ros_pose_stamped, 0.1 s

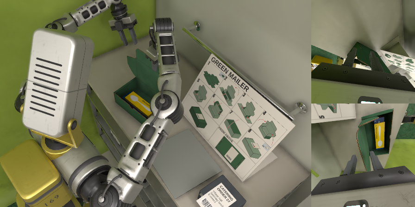R 517 99 255, 9 18 -98, -99 -7 -11, 40. L 554 332 204, 3 -40 -91, 48 -80 37, 40. Base. Camera -44 -507 1036, 42 47 -78, 74 -67 0
right_pose: {position: {x: 0.5171, y: 0.0992, z: 0.2550}, orientation: {x: -0.730, y: 0.676, z: 0.026, w: 0.098}}
right_gripper: {position: 0.0400}
left_pose: {position: {x: 0.5536, y: 0.3319, z: 0.2042}, orientation: {x: 0.947, y: 0.245, z: -0.039, w: 0.203}}
left_gripper: {position: 0.0400}
base: {forward: 0.0000, left: 0.0000, turn_left: 0.000}

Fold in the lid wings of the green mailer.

right_gripper: {position: 0.0000}
left_pose: {position: {x: 0.5513, y: 0.3218, z: 0.1937}, orientation: {x: 0.947, y: 0.244, z: -0.038, w: 0.203}}
left_gripper: {position: 0.0000}
